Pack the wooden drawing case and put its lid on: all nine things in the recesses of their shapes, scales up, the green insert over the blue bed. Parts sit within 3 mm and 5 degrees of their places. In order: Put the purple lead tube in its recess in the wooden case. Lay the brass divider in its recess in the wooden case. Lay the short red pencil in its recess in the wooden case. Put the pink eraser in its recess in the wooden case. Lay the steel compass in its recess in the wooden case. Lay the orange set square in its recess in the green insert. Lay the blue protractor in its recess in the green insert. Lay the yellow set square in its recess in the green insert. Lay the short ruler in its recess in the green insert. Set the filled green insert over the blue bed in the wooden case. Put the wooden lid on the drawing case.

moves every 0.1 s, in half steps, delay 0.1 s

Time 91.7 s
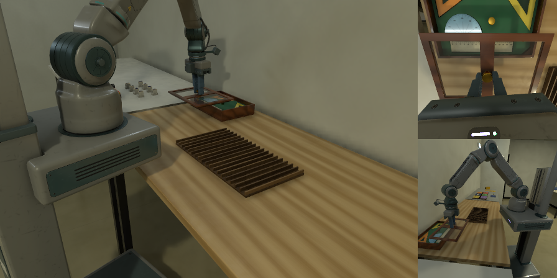C524 R493586559503600500562498421021e472467494

R595502562
R580506551503500497500
R555510537
R531514522
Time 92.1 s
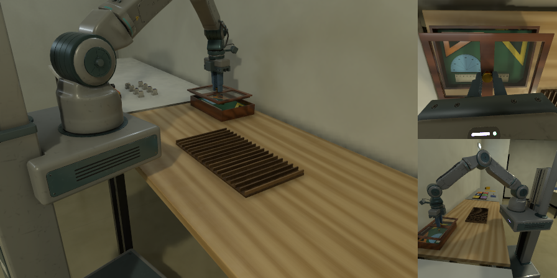C524 R510587570505600500562497422021e480480499

R513514509
R503510503
hold
hold
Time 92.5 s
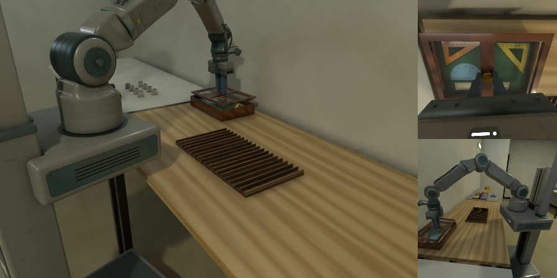C524 R513589572505600501562497422021e482485501

hold
R500500500
R498504499498498499500
R497508497497500500500
R496510499497500500500
R498510499
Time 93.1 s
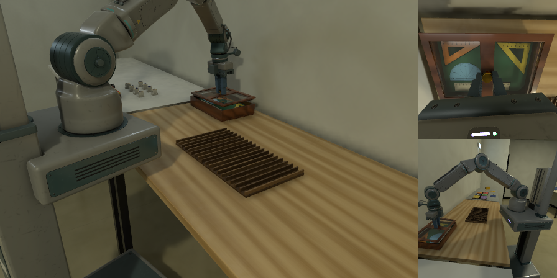C524 R513590572506600500562496422021e482485502

R497508500
R497504500
R496504502500500503500
R497508500500500506500
